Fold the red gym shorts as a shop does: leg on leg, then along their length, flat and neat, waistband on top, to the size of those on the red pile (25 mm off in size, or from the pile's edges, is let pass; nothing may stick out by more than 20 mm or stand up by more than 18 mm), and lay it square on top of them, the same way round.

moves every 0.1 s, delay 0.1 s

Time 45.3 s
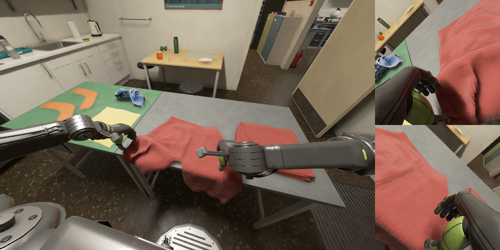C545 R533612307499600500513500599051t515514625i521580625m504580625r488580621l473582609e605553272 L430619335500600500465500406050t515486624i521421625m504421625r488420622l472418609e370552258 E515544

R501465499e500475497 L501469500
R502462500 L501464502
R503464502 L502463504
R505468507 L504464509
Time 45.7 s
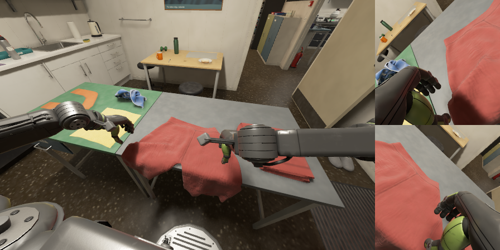C545 R533599308499600500513500599051t515514625i521580625m504580625r488580621l473582609e606544270 L431606336500600500465500406050t515486624i521421625m504421625r488420622l472418609e370550257 E515544

R507472514 L506466515
R510477521 L508470522
R513481525 L509474526
R514484527 L510476528
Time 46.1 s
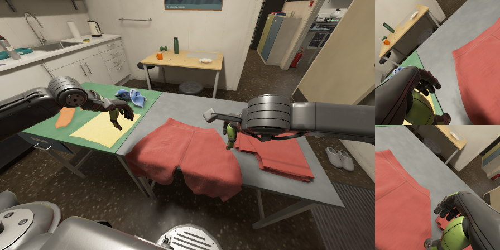C545 R537587315499600500513500599051t515514625i521580625m504580625r488580621l473582609e607538268 L433592344500600499464500407050t515486624i521421625m504421625r488420622l472418609e372554264 E515544

R515486528 L510477529
R515487529 L510478530e517507535
R514488528 L510480529e517502531
R510491520 L508485521
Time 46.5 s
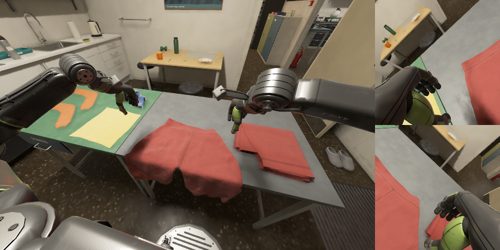C545 R543582328499600500513501599051t515514625i521580625m504580625r488580621l473582609e608538266 L438583357500600499464499407050t515486624i521421625m504421625r488420622l472418609e379559280 E515544

R506494511 L505490511
R503496504 L502494504
hold
hold
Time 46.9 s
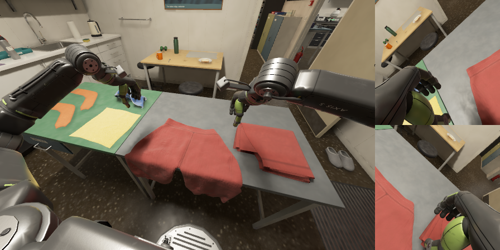C545 R545580333499600500513500599051t515514625i521580625m504580625r488580621l473582609e607537267 L439580362500600499464499407050t515486624i521421625m504421625r488420622l472418609e383559287 E515544

hold
hold
hold
hold
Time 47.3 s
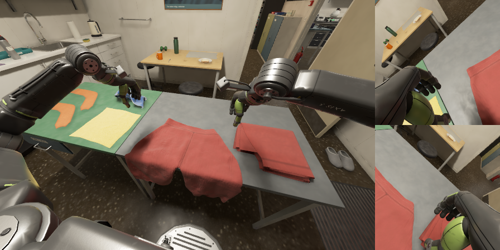C545 R545580333499600500513500599051t515514625i521580625m504580625r488580621l473582609e607537267 L439580362500600499464499407050t515486624i521421625m504421625r488420622l472418609e383559287 E515544

hold
hold
hold
R501499499
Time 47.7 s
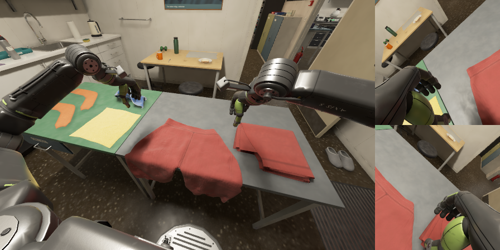C545 R545580333499600500513500599051t515514625i521580625m504580625r488580621l473582609e607537267 L439580362500600499464499407050t515486624i521421625m504421625r488420622l472418609e383559287 E515544

hold
hold
hold
hold
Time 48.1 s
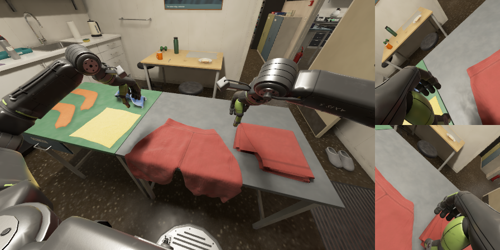C545 R545580333499600500513500599051t515514625i521580625m504580625r488580621l473582609e607537267 L439580362500600499464499407050t515486624i521421625m504421625r488420622l472418609e383559287 E515544

hold
hold
hold
hold
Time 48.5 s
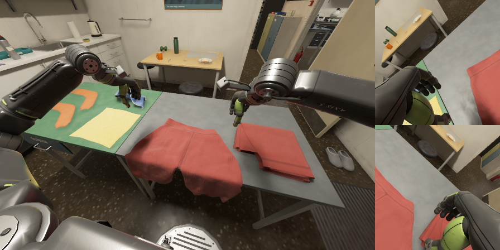C545 R545580333499600500513500599051t515514625i521580625m504580625r488580621l473582609e607537267 L439580362500600499464499407050t515486624i521421625m504421625r488420622l472418609e383559287 E515544

R498504504 L508503503
R494510510500501499500t500502500i500499500l500499500 L516509508l500501500
R490516516t500501500m500499500 L524516513
R487520521m500500501r500499500 L530520516500501500500t500499500i500501500r500501500
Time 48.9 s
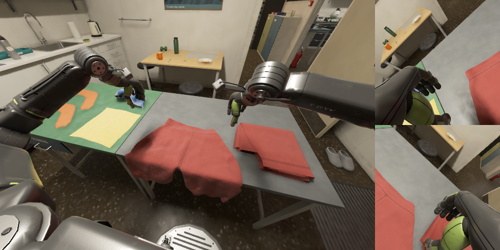C545 R543583336500600500514500599050t515515625i521579625m504580625r488580621l473582609e605538269 L444583365500600500464499407050t515486624i521421625m504421625r488420622l472418609e385560290 E515544

R486523523501501500500m500499500 L533522516
R486523522t500501500 L533522516501501500500
R486524521501501500500i500499500m500499500 L531524515m500501500
R486525520500502500500r500499500l500499500 L530526514501502500500m501500500l500501500
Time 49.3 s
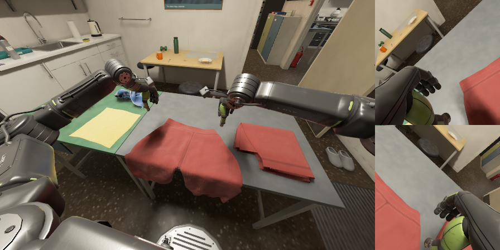C545 R537594346500600500515500599049t515515625i521579625m504579625r488579621l473581609e597543276 L458593372500600500463499407049t515485624i521421625m504421625r488421622l472419609e394565298 E515544

R488529519m500499500 L527529513t500495500i500503500m500501500
R489532519501501500500 L523533512501501500500t500499500i500501500
R491535517501501500500 L520534510501501500500
R492535514501501500500 L517534508e515513507
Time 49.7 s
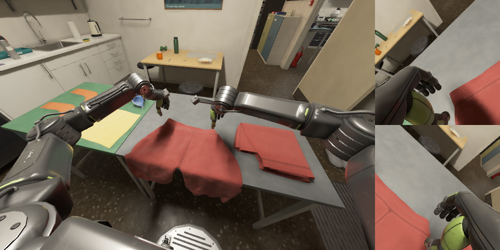C545 R532608356501600500517500599047t515516625i521578625m504578625r488578621l472580609e588550282 L469608378500600500461500408045t515483624i521423626m504422625r488421622l472420609e403571304 E515544

R495527509501501500500 L511527505500501500500e509510503
R499517503 L505516501e504506501
R500507500 L503507499
hold
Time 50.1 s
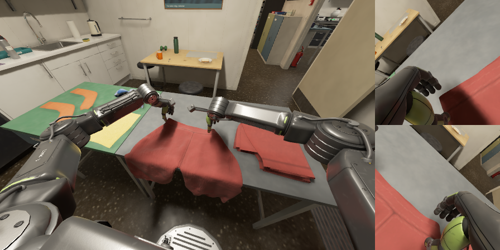C545 R530618359501600500518500598047t515516625i521578625m504578625r488578621l472580609e583557285 L473618380499600500460500409047t515484624i521423626m504422625r488421622l472420609e407575305 E515544

hold
L500498499
R501500499 L500499499
R502504498500501501500 L499504498
R502509496 L499510498501501500500
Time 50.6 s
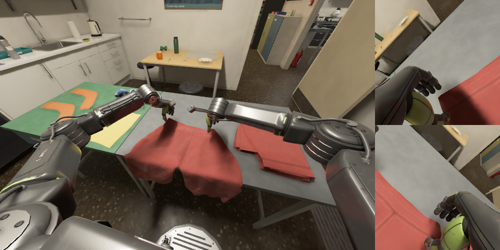C545 R530619360501600500518500598047t515516625i521578625m504578625r488578621l472580609e583558285 L473619380500600500460500409047t515484624i521423626m504422625r488421622l472420609e407576306 E515544

R503515495 L499516497
R503519494 L498519497
R502516495 L498516497
R501509497 L499509498500500499500
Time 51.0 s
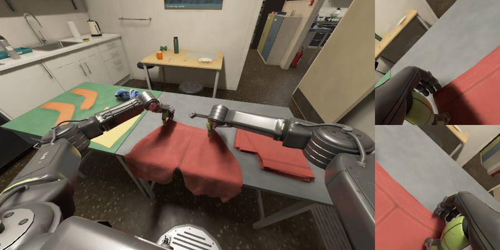C545 R531626358500600500519500598047t515516625i521578625m504578625r488578621l472580609e584561284 L472626380500600501459500409047t515484624i521423626m504422625r488421622l472420609e406578304 E515544

R501504498 L500503498
R501500498
L501498499
hold
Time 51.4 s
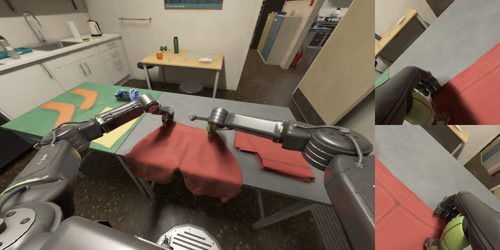C545 R531628357500600500519500598047t515516625i521578625m504578625r488578621l472580609e584563284 L472628379500600500459501409047t515484624i521423626m504422625r488421622l472420609e406580304 E515544

hold
R501500499 L501500499
R501502499 L501502499
R501504499 L501504499
R500504499 L501504499
R500504499 L501505498
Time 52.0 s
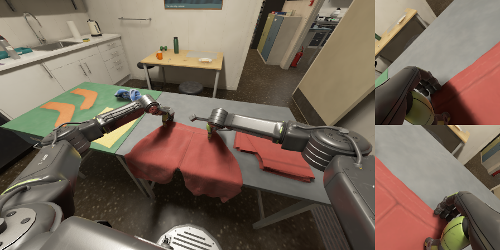C545 R531629357500600500519500598047t515516625i521578625m504578625r488578621l472580609e584563284 L472630380501600501459501409047t515484624i521423626m504422625r488421622l472420609e406580304 E515544

R500505499 L501505498
R501505498 L501504499
R501504498 L501504499
R501498499 L501499499
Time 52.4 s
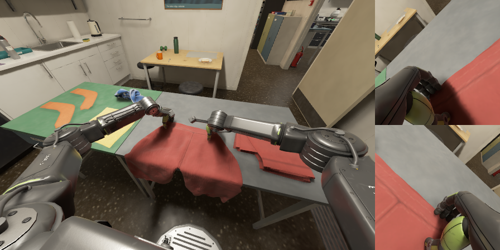C545 R531632357500600500519500598047t515516625i521578625m504578625r488578621l472580609e583564284 L472632380501600501459501409047t515484624i521423625m504422625r488421622l472420609e406581304 E515544

L500498499i500499500
L500499499
Lm501500501
hold
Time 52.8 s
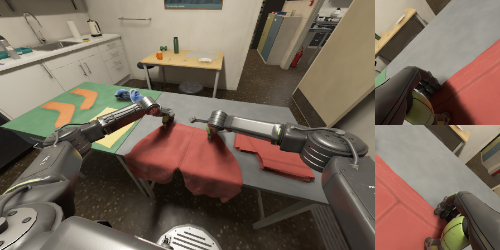C545 R531631357500600500519500598047t515516625i521578625m504578625r488578621l472580609e583564284 L472632380500600500459501409047t515484624i521423625m504422625r488421622l472420609e406581303 E515544

hold
hold
R501501499 L501500499
R501502499 L501501499
R500502499 L501502499
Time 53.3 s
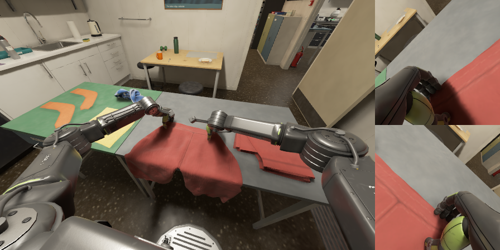C545 R531632357500600500519500598047t515516625i521578625m504578625r488578621l472580609e583564284 L472632380501600501459501409047t515484624i521422625m504422626r488421622l472420609e406581303 E515544

R500503499 Lm500500499
hold
L501503499m499500500
hold
Rt500501500r500494500l500494500 Lm500499500r500505500l500505500
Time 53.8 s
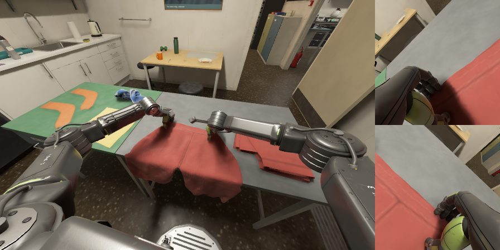C545 R531632358500600500519500598047t515516624i521578625m504577625r488578621l472580609e583565285 L472632380501600501459501409047t515484624i521422625m504422625r488421622l472420609e407581304 E515544

Rt501512499i500494500m500498500 Lt501488499i500506500m500502500r500506500l500506500
Rt502522495i500489498m500495499 Lt502478496i500512498m500505499
R501503499t502528493i500486497m500493498r500497500l500498500 Lt503471493i499515497m500508499r500503500
Ri500488497m500492499r500496500l500496500 Lt502477493i499513497m500508498r500505500l500504500
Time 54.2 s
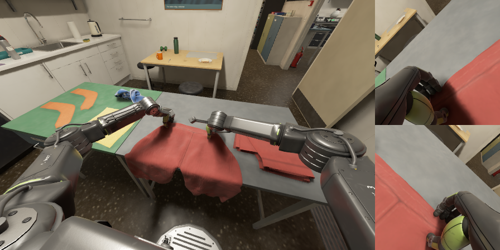C545 R531632358500600500519500598029t516529623i521571624m504574624r488573621l472575609e583565285 L472632380501600501459501409029t516472623i521430624m504426624r488426622l472425609e407581304 E515544

Rt500508498i500493499r500495500l500495500 Lt500490498i500507499m500506500r500507500l500506500
R501502498t500498502i500498501m500497501r500495500l500494500 Lt499502502i500502501r500507500l500507500
Rt499494503r500495500l500495500 L499502498t499507503i500500501r500505500l500505500
Rt499494502i500501501m500499501r500496500l500496500 Lt499507503i500500501m500502501r500505500l500505500
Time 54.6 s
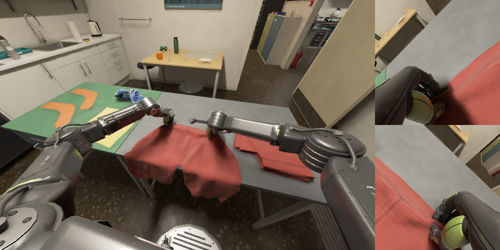C545 R531632358500600501519499598013t516537621i521564624m504568624r488568622l472569609e583565285 L472632380501600501459501409011t517460620i521437624m504433624r488434622l472432609e407581304 E515544

R501503498t499495502i500501501r500496500l500497500 Lt499507502i500499501m500501501
Rm500499501 L500503499499500501500t499506502
Rt500496501i500503501m500501501r499500500l500501500 Lt499507502i500497501m500499501r500498500l500498500
Rt500493501i500506501m500503501r500505500l500505500 Lt499508502i500494501m500497501r500494500l500494500
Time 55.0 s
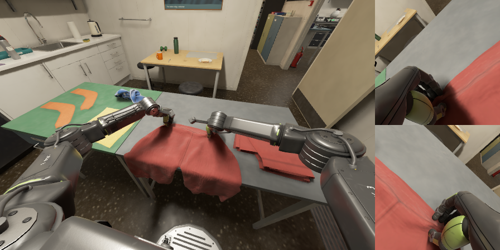C545 R531632358500600501519499598019t515532623i521563624m504567624r488564622l472565609e583565285 L472632380501600501459501409017t516467623i520437624m504434624r488437622l472436609e407581304 E515544

Rt500492501i500507501m500504501r500507500l500508500 Lt500509501i501493501m500495501r500492500l500492500
Rt500492501i500507501 Lt500509501i501493501l501493500
Rt499493501i500506501m500503501 L499503499t500508501i501494501m500496501
R501503499i500506501m500503501 Lt500507501i500495501
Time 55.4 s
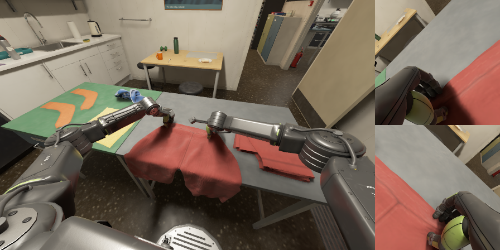C545 R531632358500600501519499598028t515525624i521568625m504569625r487571622l472573609e583565285 L472632380501600501459501409029t515474624i521432625m504430625r488430622l472427609e407581304 E515544

Rt499495501m500503501 Li500495501
Rt500499501i500502501m500501501r500494500l500494500 Lt499500500i500499500r500505500l500506500
R501503498t501509499i500496500m500498500 Lt500491498i500504499m500502499r500506500l500507500
Rt501518495i500491498m500496499 L500503498t501483496i500509498m500505499
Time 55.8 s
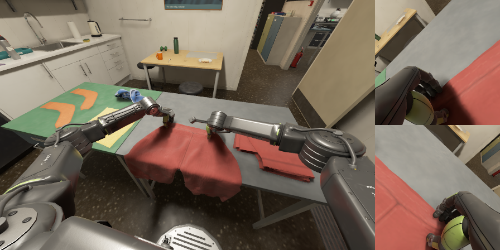C545 R531632358500600501519499598031t515524625i521570625m504570625r487568622l472570609e583565285 L472632380501600501459501409033t515477624i521430625m504429625r488431622l473429609e407581304 E515544

Rt502523493i500488497m500494498r500497500l501497500 Lt502476493i499513497m500507498
Rt502520493i500489497m500494498r500497500 L500502499t503475491i499513496m500507498
Rm500495499l500498500 Lt503477490i499513496m500507498r500502500l500502500
Rt501513495i500492498m500495499r500497500l500498500 Lt502484493i500511497m500506499r500503500l500503500
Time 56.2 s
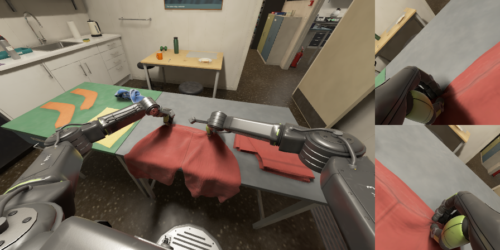C545 R531632358500600500519500598004t517543619i521560623m504564623r487564622l473566609e583565285 L472632380500600500459501409002t517455618i520441623m504436623r488435622l473433609e407581304 E515544

Rt501515494i500491497m500495499l500497500 L499502499m500506499r500504500l500503500
Rt501513495r500498500 Lt501488495r500504500l500503500
R501503499t500510496i499492498m500496500r500497500l500497500 Lt500493498i500508498m500502500r500504500l500504500
Rt500505498i499494499m500497500 Lt499498500i500506499m500500501
